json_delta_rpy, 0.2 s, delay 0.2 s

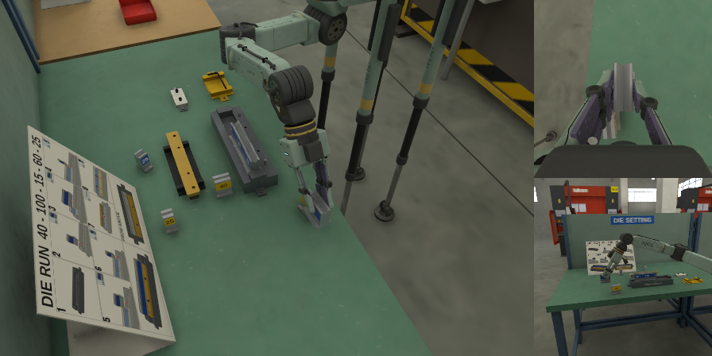R 545 617 124, -5 54 -84, 100 8 -1, 24. Base. Camera 845 1095 824, -24 -62 -75, -93 37 0

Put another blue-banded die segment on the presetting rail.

{"arm": {"position": {"x": 9.2, "y": -53.1, "z": 7.7}, "rotation": {"roll": -0.4, "pitch": 0.7, "yaw": -0.6}, "grip": 0.10}}
